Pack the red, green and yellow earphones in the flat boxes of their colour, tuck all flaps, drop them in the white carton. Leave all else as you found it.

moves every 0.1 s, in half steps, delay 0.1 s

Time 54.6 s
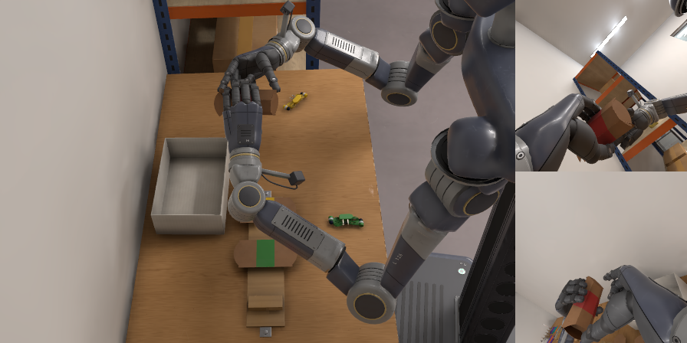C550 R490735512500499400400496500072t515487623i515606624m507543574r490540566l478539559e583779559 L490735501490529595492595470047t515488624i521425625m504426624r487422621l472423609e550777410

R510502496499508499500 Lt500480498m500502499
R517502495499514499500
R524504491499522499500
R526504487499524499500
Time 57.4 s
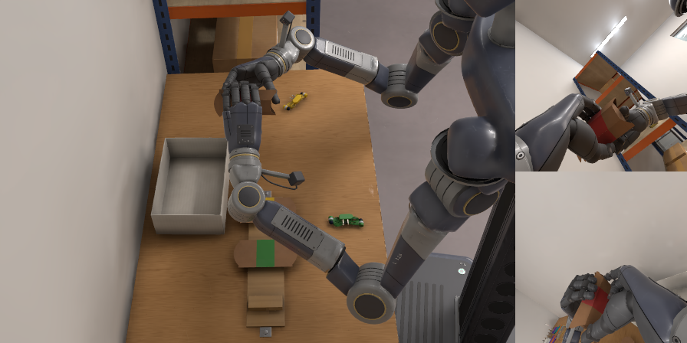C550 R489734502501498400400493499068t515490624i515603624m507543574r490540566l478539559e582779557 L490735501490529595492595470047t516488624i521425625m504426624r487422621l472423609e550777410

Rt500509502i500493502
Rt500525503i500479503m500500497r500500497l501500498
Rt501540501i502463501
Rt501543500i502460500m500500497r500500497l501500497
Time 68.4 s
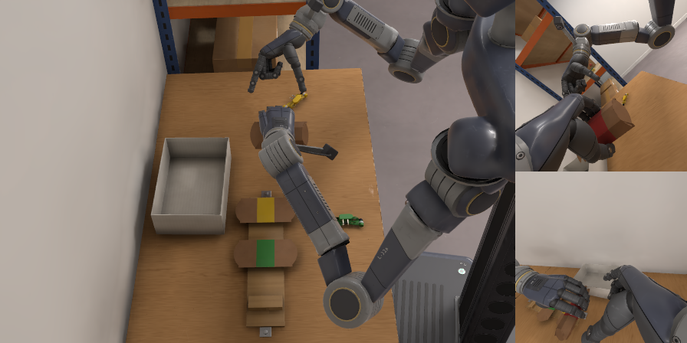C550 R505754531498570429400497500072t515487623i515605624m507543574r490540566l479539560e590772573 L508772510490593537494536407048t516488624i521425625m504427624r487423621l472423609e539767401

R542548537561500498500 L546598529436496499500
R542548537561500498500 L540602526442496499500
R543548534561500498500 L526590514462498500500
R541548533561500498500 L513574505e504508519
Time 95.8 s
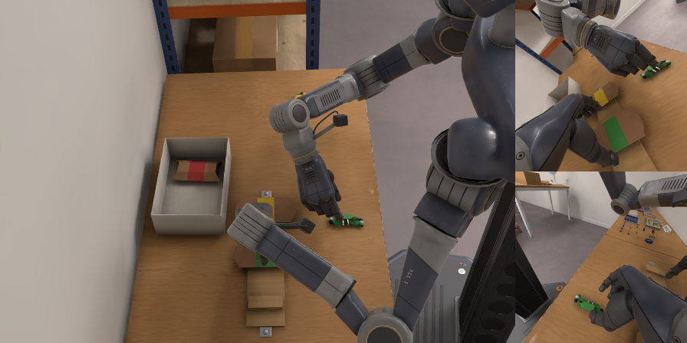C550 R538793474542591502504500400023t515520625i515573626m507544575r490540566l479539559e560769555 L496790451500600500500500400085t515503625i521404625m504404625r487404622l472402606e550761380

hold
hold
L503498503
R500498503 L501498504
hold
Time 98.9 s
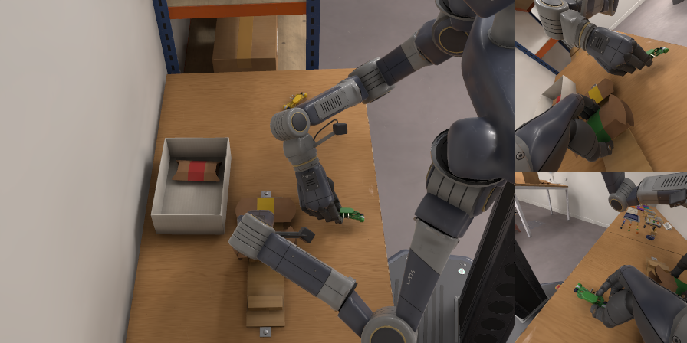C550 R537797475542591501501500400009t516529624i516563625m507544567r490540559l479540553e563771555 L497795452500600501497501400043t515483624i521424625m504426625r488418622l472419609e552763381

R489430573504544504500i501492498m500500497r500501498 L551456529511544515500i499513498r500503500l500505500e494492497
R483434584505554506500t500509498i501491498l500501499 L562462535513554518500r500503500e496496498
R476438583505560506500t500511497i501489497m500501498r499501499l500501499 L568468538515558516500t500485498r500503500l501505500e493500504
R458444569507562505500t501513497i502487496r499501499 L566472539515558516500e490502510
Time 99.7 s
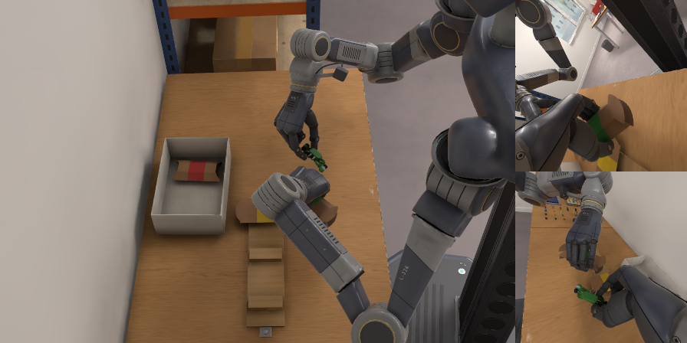C550 R519772500527594480427506431009t516529624i516563625m507545562r490543556l478542551e572770568 L521780468488595528426510434040t516483624i520426625m504430624r488421622l472424609e548762382

R450480508504534502500t501514496i502486496 L535484520508530509500
R476488503503518500500t501512497i502488497 L518492511504516504500
Rt500507499i501492498 L508498503
hold
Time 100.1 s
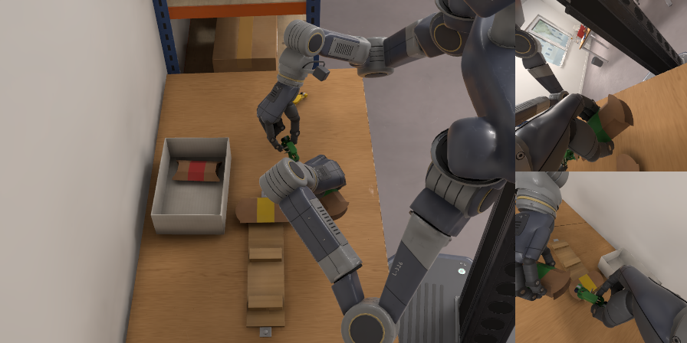C550 R509768502522595477414507449009t516530624i515563626m507545562r490543556l478542551e566765569 L527777472488593535414508450041t516483624i520426625m504430624r488421622l472424609e544761385

Rt500507498
R503500500t500508498 Lt499484498i501510499r500503499
hold
R503502500
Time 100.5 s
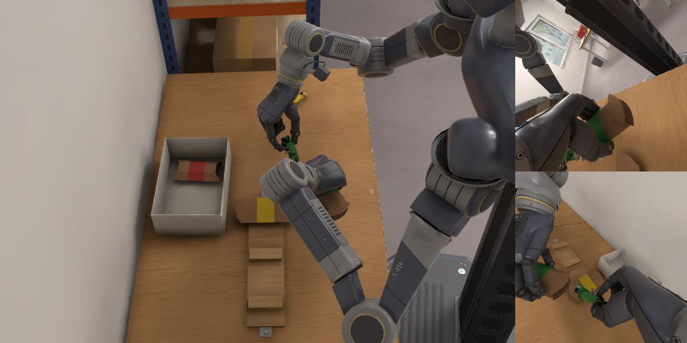C550 R509768502522595477414507449010t516529624i515563626m507545562r490543556l478542551e566765569 L528777472488593535414508450041t516484624i521426625m504430624r487422621l472424609e545761385

L500500500
hold
hold
hold
R504498496498496504500
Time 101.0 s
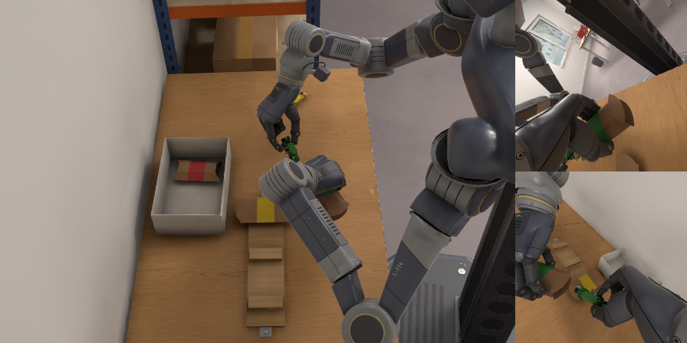C550 R509769502522595477414507449010t516529624i515563626m507545562r490543556l478542551e567766569 L527777472488593535414508450041t516484624i521426625m504430624r487422621l472424609e544761385

R507496490495492507500
R512496483493488510500 Lt498484498
R515496478492486512500
R523502466
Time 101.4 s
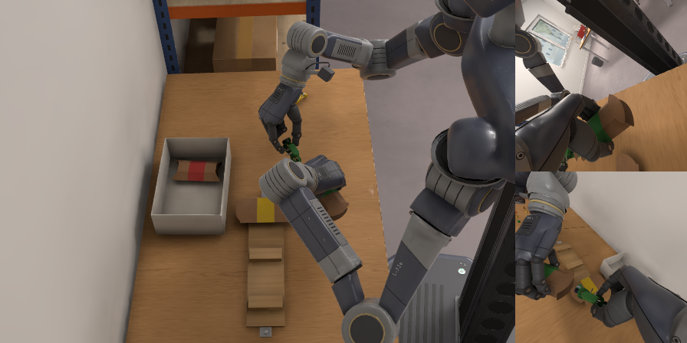C550 R510768500519595475417502444010t516529624i515563626m507545562r490543556l478542551e568767568 L527777472488593535414508450041t516484624i521426625m504430624r487422621l472424609e544761385

R529508457497498503500
R529508457
R526508460
R521506467e496502493
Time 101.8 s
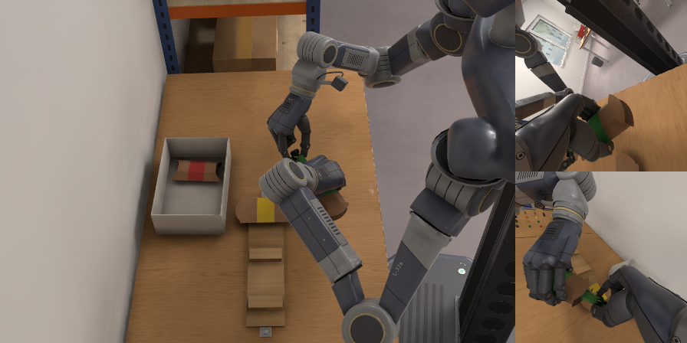C550 R515770492516595473419497441010t516529624i515563626m507545562r490543556l478542551e570771565 L527777472488593535414508450041t515484624i521426625m504430624r487422621l472424609e544761385

R518502475
R512500483
R509500489
Rt500509497i502491497
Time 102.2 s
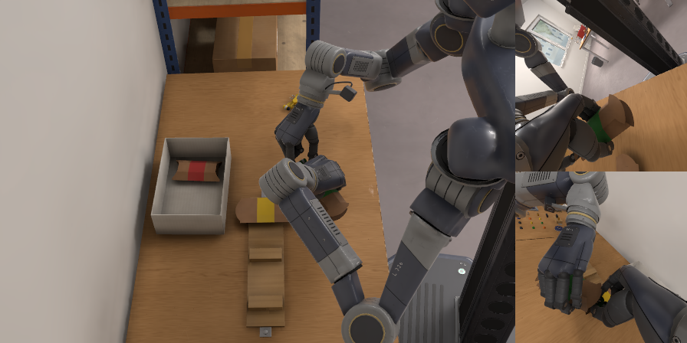C550 R519771486516595473419497442010t516529624i515563626m507545562r490543556l478542551e569771563 L527777472488593535414508450041t516484624i521426625m504430624r487422621l472424609e544761385

R506500497500498500500t500511497i502489497
Rt500508498i501492498
hold
hold
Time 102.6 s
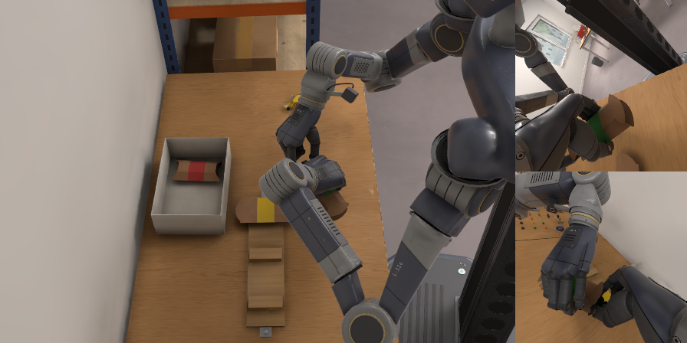C550 R519771485516595473419497441010t516529624i515564625m507545562r490543556l478542551e569771563 L527777472488593535414508450041t516484624i521426625m504430624r487422621l472424609e544761385

R500498500t500507498
Rt500504499i501496499
Rt500501500i500499500
Rt500499500i500502500
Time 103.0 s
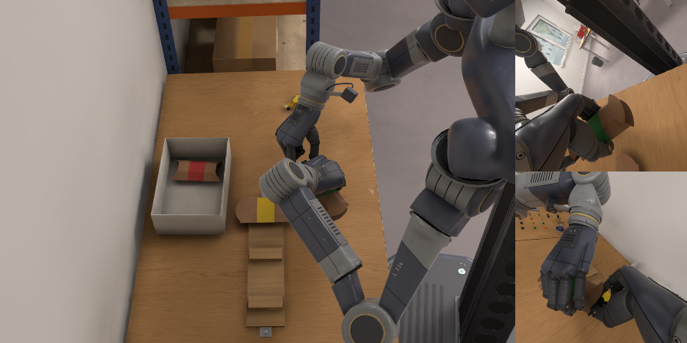C550 R519771485516595473419497441010t516529624i515564626m507545562r490543556l478542551e569771563 L527777472488593535414508450041t516484624i521426625m504430624r487422621l472424609e544761385

Rt500497500i500503500
Rt500496500i500504500
Rt500494500i500507500m500499503r500499502l500499501
Rt499495500m500499506r500497503l500500503
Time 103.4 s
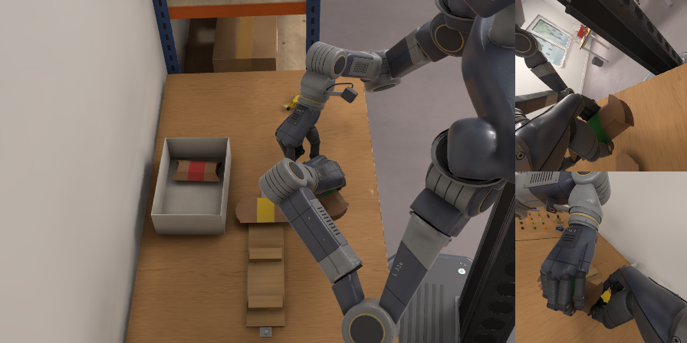C550 R519771485516595473419497441015t516526624i515567626m507545562r490543556l478542551e569771563 L527777472488593535414508450041t515484624i521426625m504430624r487421621l472424609e544761385

Rr500498506l500499503
Rm499500506r500499504l501498506
Rm499500506
R495496510i500503500m500499505r500500502l500500503
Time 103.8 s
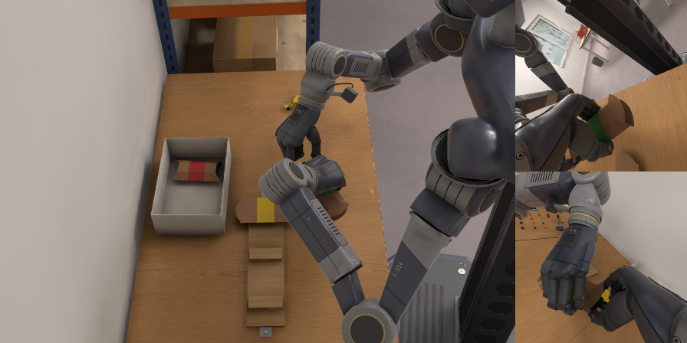C550 R519771485516595473419497441021t515521624i515571625m507544569r490540561l478540555e569771563 L527777472488593535414508450041t515484624i521426625m504430624r487422621l472424609e545761385

R486492526m500500502r500500502l500500502
R480490537499502499500m500500501r500500502
R482492536496504493500i500499500r500500502
R483498529487508482500r500500502
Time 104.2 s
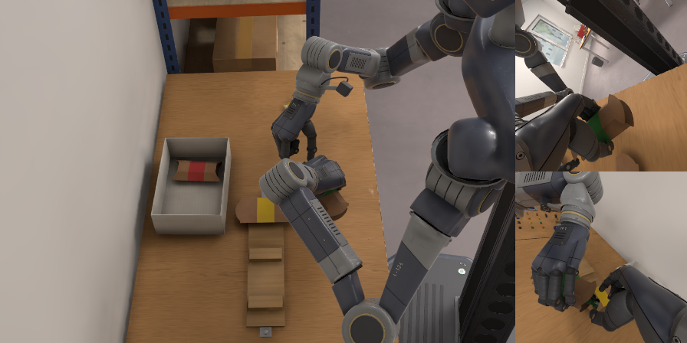C550 R516769490516595473419497442022t515521624i515574626m506544574r490540564l478539559e569770565 L527777472488593535414508450041t515484624i521426625m504430624r487422621l472424609e545761385

R484506523474514469500r500500502
R489508515476514468500
R497504506487508482500
R501500501
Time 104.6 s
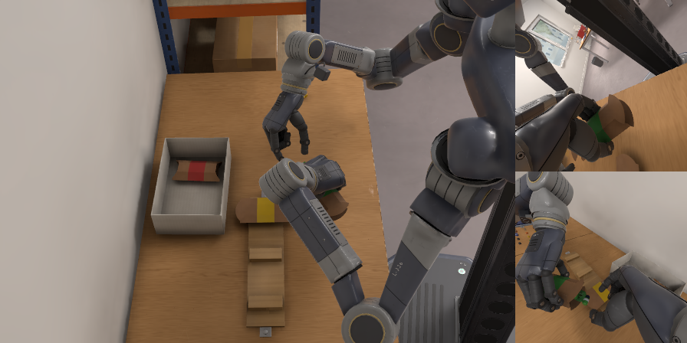C550 R513770494531585458415505448022t515521624i515573626m506544574r490540566l478539559e572772565 L527777472488593535414508450041t515484624i521426625m504430624r487422621l472424609e544761385

hold
hold
hold
R503500500499500499500t500504500i500496500
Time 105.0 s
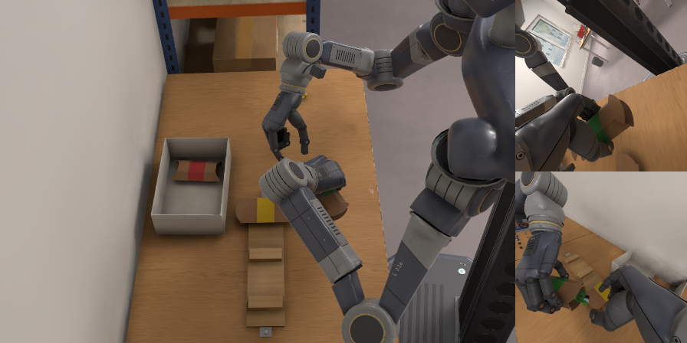C550 R513770494532584456414506449022t515521624i515573626m506544574r490540566l478539559e572772564 L527777472488593535414508450041t515484624i521426625m504430624r487422621l472424609e544761385

R503502500494500497500t500512500i500488500
R503502500490500495500t500506500i500493500
R501504501486502494500t500505499i500494498r500500499l501500500
R501504501485502492500t500501500i500496500r500501500
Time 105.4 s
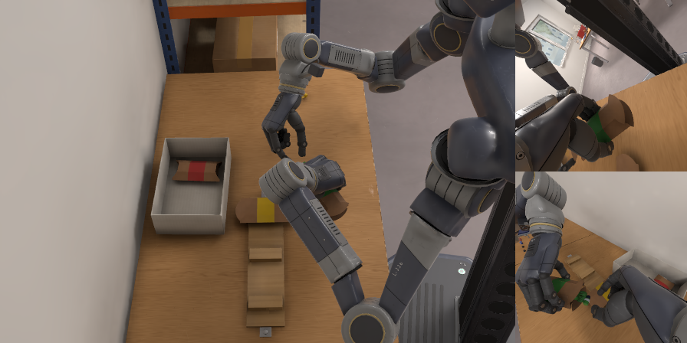C550 R513770494534581452414506449009t515529624i515564626m506544574r490540566l478539559e573773564 L527777472488593535414508450041t515484624i521426625m504430624r487422621l472424609e544761385

R503504500486500491500t500503500r500500501
R503506497486500491500r500500501
R504508496485502492500t500503500i501496499r500500499
R510506488488502492500t501510497i502489496m500500498r500500497l500500498 L503498500497500497500
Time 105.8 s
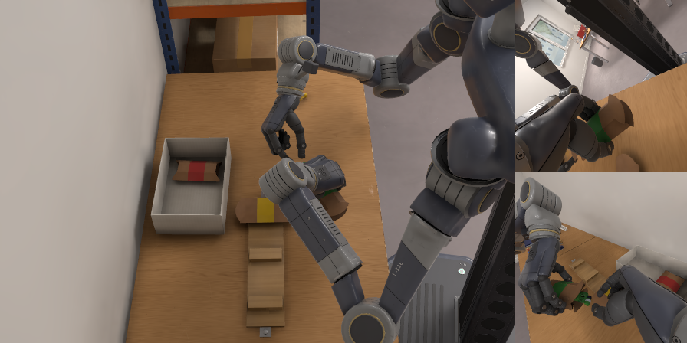C550 R514771494539572443414506449005t516532624i516560626m506544574r490540566l479539559e576775562 L527777472488593535414508450041t515484624i521426625m504430624r487422621l472424609e544761385

R516506477490500495500t500501500i500501500m500500501r500500499l500499500 L503498500493500495500
R521508470492500497500t499498501m500500501r500500501 L501500499492500497500
R520508468493500495500l500500501 L500500500492500497500
R520506471492500494500 L501498501492500494500
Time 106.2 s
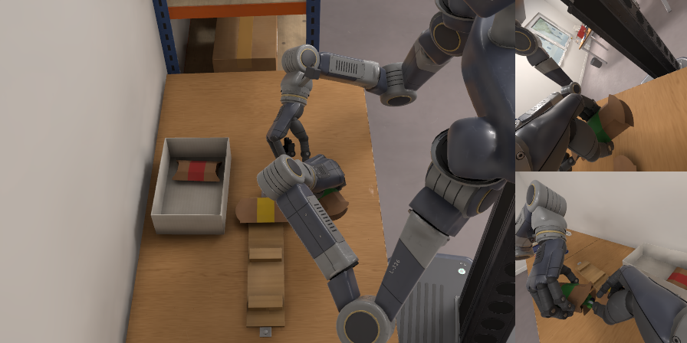C550 R517773488541566438414505449002t515534624i516559625m506544574r490540566l479539559e580778558 L527777472491595531414508449041t515484624i521426625m504430624r487422621l472424609e542760385

R518506475492500494500 L501498501492500494500
R514504479493500495500e510504493 L503498500493500495500
R511502485494500497500 L501498499494500497500
hold
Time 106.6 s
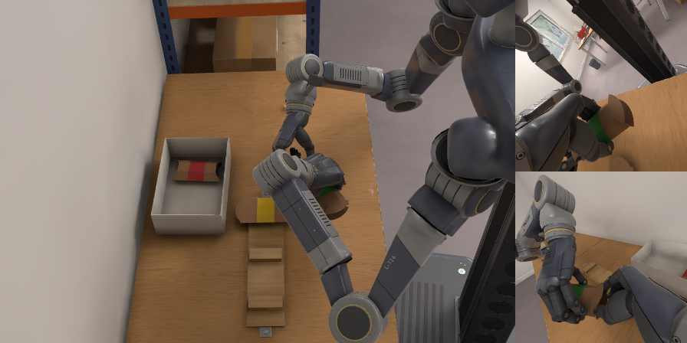C550 R520774483544561434414506449004t515533624i516560625m506544574r490540566l479539559e583780555 L528777471495597525415509449041t516484624i521426625m504430624r487422621l472424609e539758387

L501500501i499510498m500502499r501503500l501504500
hold
hold
hold
R500500506t501490500i499510500
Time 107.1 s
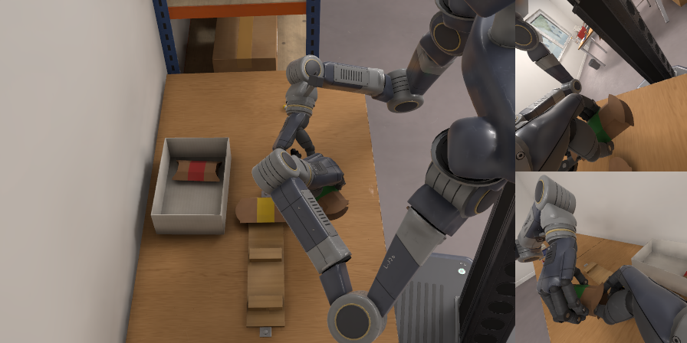C550 R520774483544560433414506449003t515534624i516560625m506544574r490540566l479539559e583781555 L528777471495597525415509449040t516484624i521427625m504430624r488422622l473424609e539757387

R494498514t501479499i499521499
R486498526499498501500t501468498i499532498
R482498533t500459497i500539497
R480498543497502500500t500452494i501546493 L497492497504496496500
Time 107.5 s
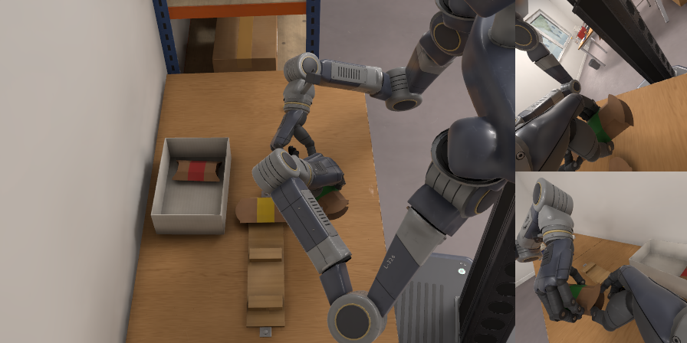C550 R519774486544560433415506448021t516522623i515574624m506544574r490540566l479539559e583780556 L528777471495597525415509449040t515484624i521427624m504430624r488422622l473425609e539757387

R483498549494506500500t500480498i501519498 L489484491510490493500
R492502559486510499500t499499501i500500501 L481474485516486488500
R502508569480516499500i499492504 L475468479521482481500
R507510575479520498500 L473464476524478478500
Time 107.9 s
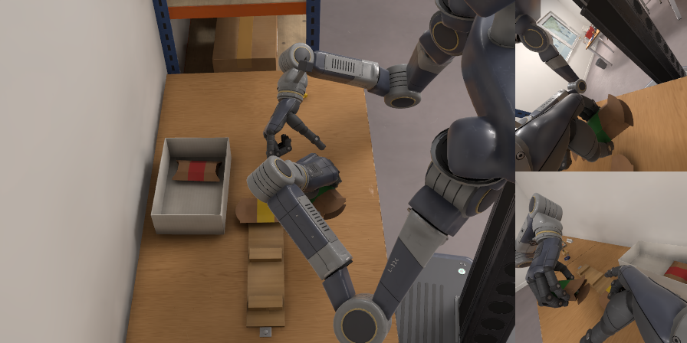C550 R515774496542556428413503451079t516483621i516611621m506544574r490540566l479539559e584780557 L525774470498595532419517445040t515484624i521427624m504430624r488422622l473425609e542759385

R507508572479520498500i500497501 L473464479524478478500
R503502560479518498500 L471464480523478481500e524512491
R500496547479516498500 L471464480525478480500e523512492
R496486534482516498500 L471464483525478480500
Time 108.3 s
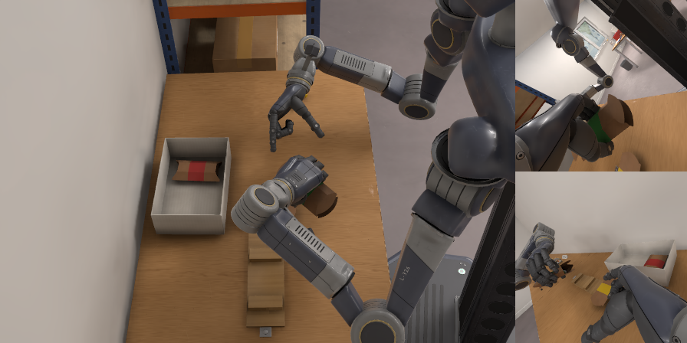C550 R515775511530542415406497465072t515487623i515605624m506544574r490540566l479539559e594784551 L519766466506587549433540437040t515484624i521427624m504430624r488422622l473425609e548763383

R491478522482516498500 L472466488525478480500
R487468509482516498500 L475466496526478481500
R483458499480516499500 L474468502528480483500
R478450488480518499500 L474470507526480484500
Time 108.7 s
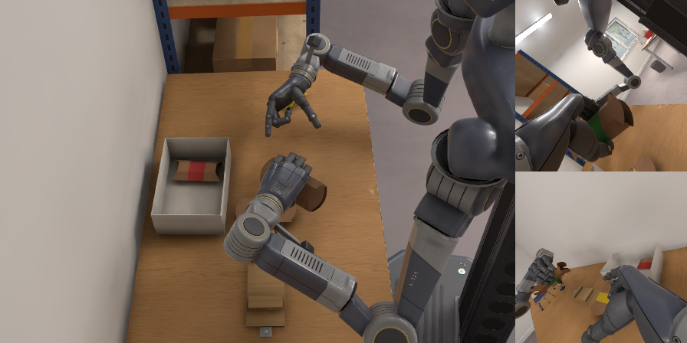C550 R512770516520529406403495478072t515487623i515605624m506544574r490540566l479539559e596785548 L512758464509575566451561438040t515484624i521427624m504430624r488422622l473425609e553767384

R474444478482518498500 L477470513527480486500
R473438471482516498500e499498501 L478470520529480487500e516520520
R472436466483514499500 L478470526529480487500
R473438465483514499500 L478472532527480488500
